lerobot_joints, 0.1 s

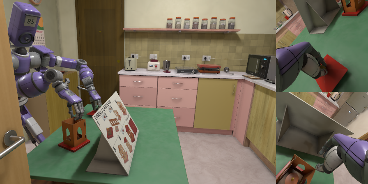R joints 87 27 -38 75 32 -80 28, 688 -208 951, 2 0 -100, 100 -7 2, 30, tips 15 24 124, 21 69 125, 4 69 125, -13 70 122. L joints 94 64 -92 110 48 -41 41, 509 223 819, 1 0 -100, -93 38 -1, 8, tips 15 -33 124, 22 -55 126, 4 -58 125, -12 -51 122. Torso joints 413. Base. Camera 1266 -892 1303, -33 91 -25, 94 35 2
{"right_j1.pos": 86.8, "right_j2.pos": 27.1, "right_j3.pos": -38.5, "right_j4.pos": 75.0, "right_j5.pos": 32.4, "right_j6.pos": -79.8, "right_j7.pos": 28.5, "right_grip.pos": 31, "right_thumb_x.pos": 15.0, "right_thumb_y.pos": 24.3, "right_thumb_z.pos": 124.3, "right_index_x.pos": 21.3, "right_index_y.pos": 69.3, "right_index_z.pos": 125.0, "right_middle_x.pos": 4.0, "right_middle_y.pos": 69.1, "right_middle_z.pos": 124.9, "right_ring_x.pos": -12.6, "right_ring_y.pos": 69.7, "right_ring_z.pos": 121.6, "left_j1.pos": 94.3, "left_j2.pos": 64.4, "left_j3.pos": -91.9, "left_j4.pos": 109.9, "left_j5.pos": 47.5, "left_j6.pos": -40.5, "left_j7.pos": 40.7, "left_grip.pos": 9, "left_thumb_x.pos": 15.2, "left_thumb_y.pos": -33.2, "left_thumb_z.pos": 124.5, "left_index_x.pos": 21.7, "left_index_y.pos": -55.2, "left_index_z.pos": 125.6, "left_middle_x.pos": 4.3, "left_middle_y.pos": -57.7, "left_middle_z.pos": 124.9, "left_ring_x.pos": -12.2, "left_ring_y.pos": -51.1, "left_ring_z.pos": 121.7, "t1.pos": 413.0, "forward.pos": 0.0, "left.pos": 0.0, "turn_left.pos": 0.0}

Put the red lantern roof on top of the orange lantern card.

{"right_j1.pos": 89.0, "right_j2.pos": 30.7, "right_j3.pos": -37.5, "right_j4.pos": 70.1, "right_j5.pos": 36.8, "right_j6.pos": -77.1, "right_j7.pos": 22.6, "right_grip.pos": 31, "right_thumb_x.pos": 15.0, "right_thumb_y.pos": 24.5, "right_thumb_z.pos": 124.3, "right_index_x.pos": 21.3, "right_index_y.pos": 68.6, "right_index_z.pos": 124.8, "right_middle_x.pos": 4.0, "right_middle_y.pos": 69.2, "right_middle_z.pos": 124.9, "right_ring_x.pos": -12.6, "right_ring_y.pos": 69.5, "right_ring_z.pos": 121.5, "left_j1.pos": 96.9, "left_j2.pos": 63.4, "left_j3.pos": -91.0, "left_j4.pos": 111.3, "left_j5.pos": 50.0, "left_j6.pos": -44.0, "left_j7.pos": 40.4, "left_grip.pos": 0, "left_thumb_x.pos": 16.2, "left_thumb_y.pos": -43.2, "left_thumb_z.pos": 121.5, "left_index_x.pos": 20.7, "left_index_y.pos": -48.8, "left_index_z.pos": 123.7, "left_middle_x.pos": 4.4, "left_middle_y.pos": -55.3, "left_middle_z.pos": 124.2, "left_ring_x.pos": -12.2, "left_ring_y.pos": -51.3, "left_ring_z.pos": 121.7, "t1.pos": 413.6, "forward.pos": -0.1, "left.pos": 0.2, "turn_left.pos": 0.0}
